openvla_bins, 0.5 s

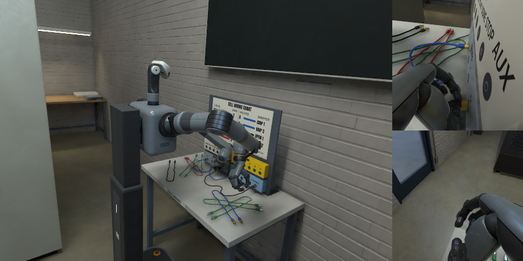R 232 283 1170, 39 92 -2, -78 32 -54, 8, tips 17 29 108, 25 63 109, 6 44 75, -13 40 67. L 181 283 1822, 40 67 63, 84 0 -54, 0, tips 14 -34 109, 25 -55 111, 6 -45 63, -14 -43 57. Base. Camera 807, 6 -96 -27

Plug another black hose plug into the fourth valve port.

128 128 128 128 128 128 24 128 128 128 128 128 128 128 128 128 128 128 128 117 130 125 128 128 128 0 128 128 128 128 128 128 128 128 128 128 128 128 128 128 127
